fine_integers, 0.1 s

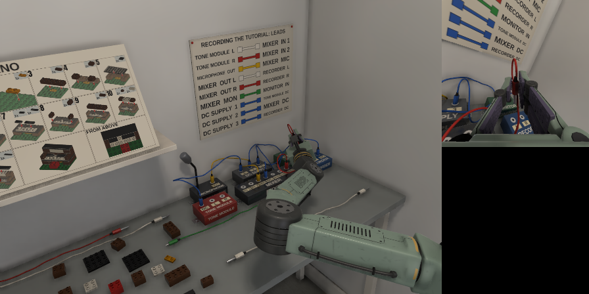R 848 -353 193, 70 -71 10, -69 -62 37, 13. Base. Camera 226 595 706, 66 -61 -43, -70 -71 -8
84781,-35288,19255,16540,-3503,15528,1280,0,0,0

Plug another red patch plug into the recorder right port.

84772,-40958,18586,18642,-2942,17355,702,0,19,1
